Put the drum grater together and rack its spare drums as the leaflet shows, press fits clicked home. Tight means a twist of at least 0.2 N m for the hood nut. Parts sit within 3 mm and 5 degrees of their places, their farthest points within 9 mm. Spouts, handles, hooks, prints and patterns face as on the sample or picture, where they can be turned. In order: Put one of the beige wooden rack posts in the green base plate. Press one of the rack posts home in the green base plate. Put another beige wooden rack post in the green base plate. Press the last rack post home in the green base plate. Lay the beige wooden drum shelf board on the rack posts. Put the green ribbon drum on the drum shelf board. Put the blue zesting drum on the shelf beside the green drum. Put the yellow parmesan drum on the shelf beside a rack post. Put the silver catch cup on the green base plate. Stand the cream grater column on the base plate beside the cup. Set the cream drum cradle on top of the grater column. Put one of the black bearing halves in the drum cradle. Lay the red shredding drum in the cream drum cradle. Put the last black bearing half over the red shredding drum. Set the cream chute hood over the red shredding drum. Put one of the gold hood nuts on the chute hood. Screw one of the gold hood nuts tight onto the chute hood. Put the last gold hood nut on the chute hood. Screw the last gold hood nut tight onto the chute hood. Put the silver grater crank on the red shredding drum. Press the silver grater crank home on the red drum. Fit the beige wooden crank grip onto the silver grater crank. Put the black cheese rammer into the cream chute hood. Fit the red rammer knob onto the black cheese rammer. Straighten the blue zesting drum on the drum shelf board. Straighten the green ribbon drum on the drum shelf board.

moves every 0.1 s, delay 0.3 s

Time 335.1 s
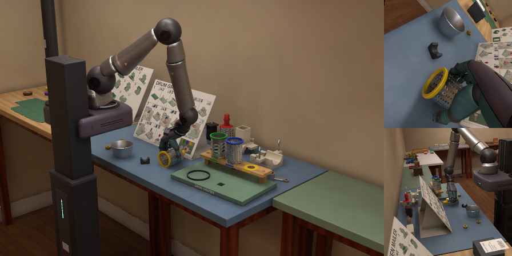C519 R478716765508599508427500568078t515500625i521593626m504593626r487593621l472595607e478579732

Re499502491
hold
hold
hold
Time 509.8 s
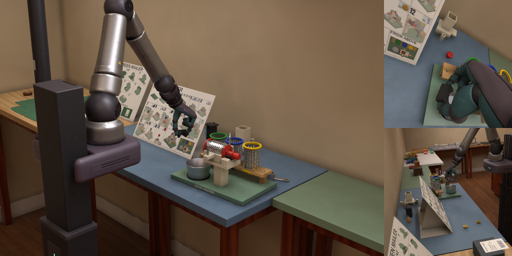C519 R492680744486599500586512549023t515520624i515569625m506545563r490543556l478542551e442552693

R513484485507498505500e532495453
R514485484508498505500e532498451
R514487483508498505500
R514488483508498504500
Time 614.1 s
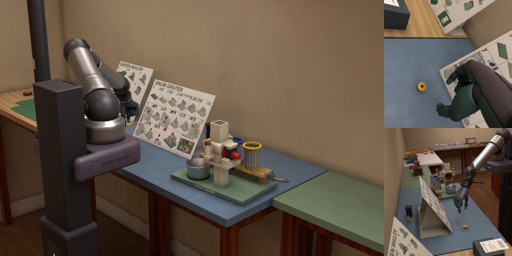C519 R422699829500600500509500600028t515517624i515577625m507543574r490540566l479540559e397600732

R498524502500491501500
R500518499
R500511498501498500500
hold
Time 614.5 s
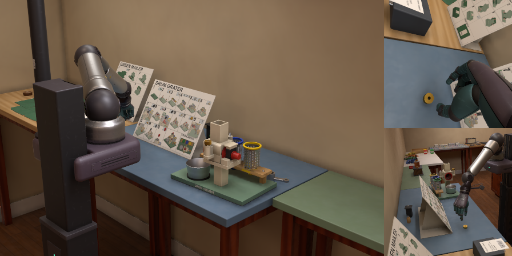C519 R418707834500600500488500599028t515517624i515577625m507543574r490540566l479540559e405606737

hold
hold
hold
hold
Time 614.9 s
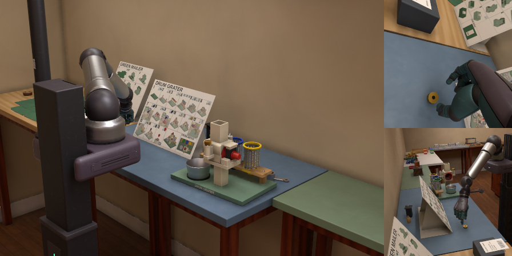C519 R418711834500600501485499599028t515517624i515577625m507543574r490540566l479540559e406608738

hold
R500498498
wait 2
R500499498
R499502497
R499504496
R499506496
R499506496
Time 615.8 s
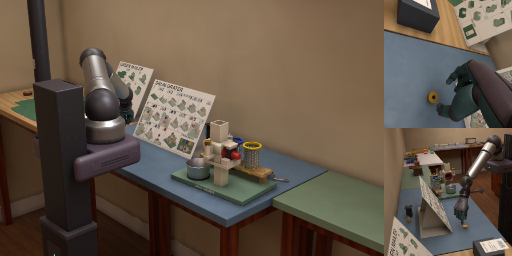C519 R418711834500600501486499599028t515517624i515577625m507543574r490540566l479540559e406607738

R498506496499499500500
R499506496
R499506497
R499506497
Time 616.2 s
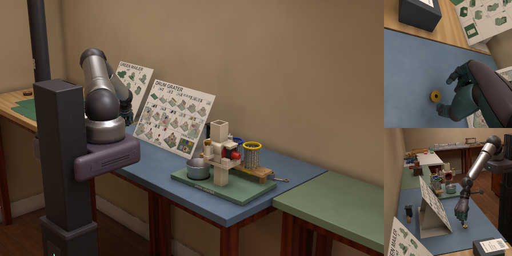C519 R417714833500600500485500599028t515517624i515577625m507543574r490540566l479540559e407608738

R499506496e497507501
R499506496
R499506497
R499506498
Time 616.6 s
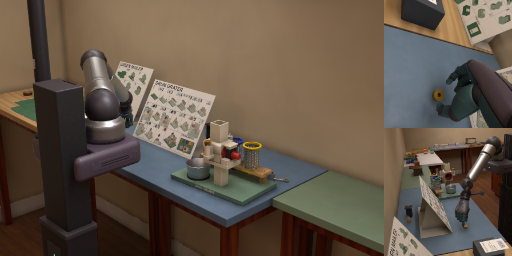C519 R417716833500600500485500599028t515517624i515577625m507543574r490540566l479540559e407610739

R499506498
R500507498
R500507498
R500507498
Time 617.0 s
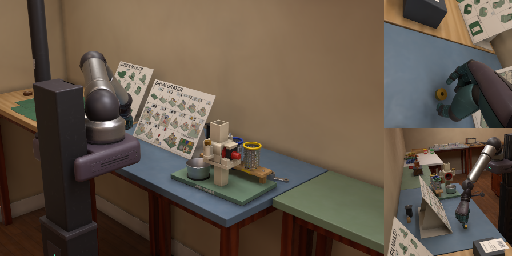C519 R417718832500600500485500599028t515517624i515577625m507543574r490540566l479540559e406611739

R500507498
R500506498
hold
hold
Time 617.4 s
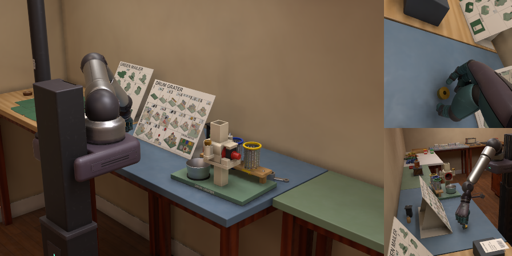C519 R417721832500600500485500599028t515517624i515577625m507543574r490540566l479540559e407613739

hold
Rt500501500i500499500
Rt500505500i500495500
hold
Rt500504500i500495500
Rt500503500i500495500
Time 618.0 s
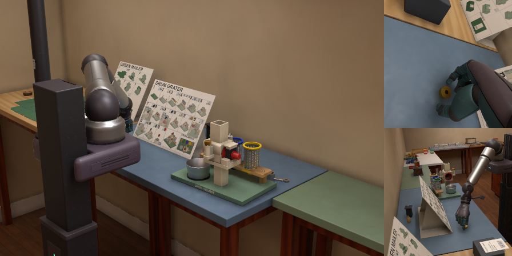C519 R417722832500600500485500599028t515517624i515576625m507543574r490540566l479540559e407614739

Rt500503500i500495500
Rt500503500i500495500
Rt500504500i500495500
Rt500504500i500495500
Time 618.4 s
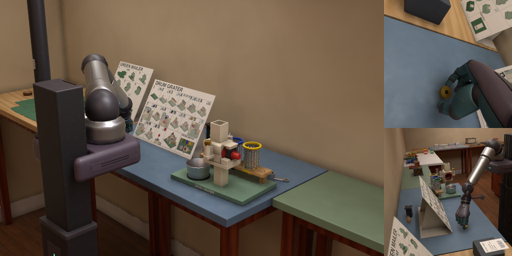C519 R417722832500600500485500599019t515522624i515569626m507543574r490540566l479540559e407614739

Rt500504500i500494500
Rt500504500i500498500
Ri500495498
Rt500509498i501490497m500500497r500500497l500500498
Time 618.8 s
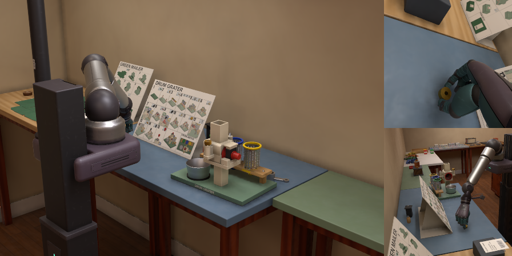C519 R417722832500600500485500599013t515526624i515564626m507543574r490540566l479540559e407614739

Rt501514496i502485495
Rm500500497r500500497l501500497
Rt501515496i502485496m500500497r500500497
Rm500500497r500500497l501501498
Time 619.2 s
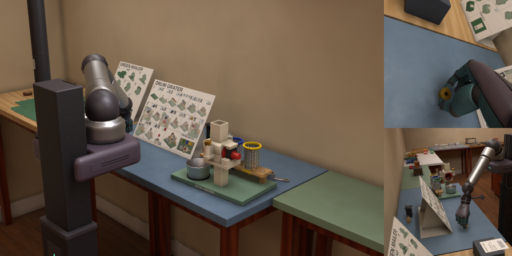C519 R417722832500600500485500599011t515527624i515562625m507544572r490540564l479540558e407614740

Rm500500497r500500497l500500498
Ri503485495m500500497r500500497l500500498
R500497499
R500493499m500500497r500501497l500501498
